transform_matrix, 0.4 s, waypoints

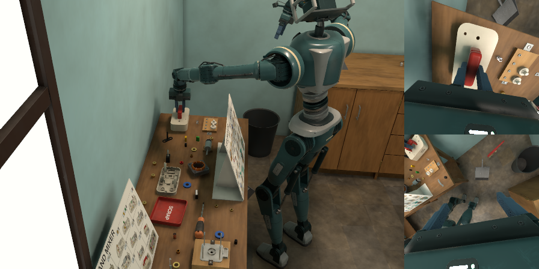R 394 -228 416, 15 25 -96, 41 -90 -17, 110. L 570 335 93, 0 -1 -100, -73 -68 1, 23. Base. Camera -896 1633 1275, 58 -58 -56, -70 -72 2
right matrix: 0.901 0.406 0.154 0.394 0.362 -0.897 0.252 -0.228 0.241 -0.172 -0.955 0.416; gripper: 0.110
left matrix: 0.678 -0.735 -0.002 0.570 -0.735 -0.678 -0.006 0.335 0.003 0.006 -1.000 0.093; gripper: 0.023
base: 0.000 0.000 0.000

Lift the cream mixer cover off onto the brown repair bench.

right matrix: 0.900 0.407 0.154 0.393 0.362 -0.897 0.252 -0.228 0.241 -0.171 -0.955 0.416
left matrix: 0.679 -0.734 -0.001 0.555 -0.734 -0.679 -0.007 0.340 0.004 0.006 -1.000 0.234; gripper: 0.013
